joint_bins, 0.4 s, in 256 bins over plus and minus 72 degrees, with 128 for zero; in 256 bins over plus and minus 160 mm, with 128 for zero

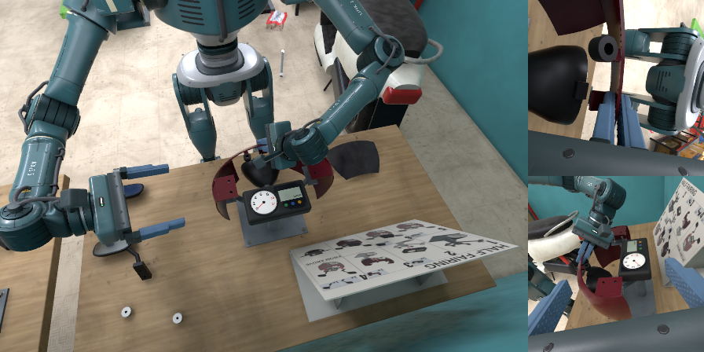R joints 47 40 -27 73 -60 93 -74, 509 -193 345, -11 94 -32, 99 12 -1, 110. L joints 66 25 -82 85 -66 92 -29, 353 36 207, -64 -30 -70, -75 5 66, 5. Torso joints 481. Base. Camera 749 -83 786, -45 15 -88, 29 96 1

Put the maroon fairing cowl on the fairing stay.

128 128 128 128 128 128 128 255 128 128 128 129 126 126 127 1 128 128 128 128
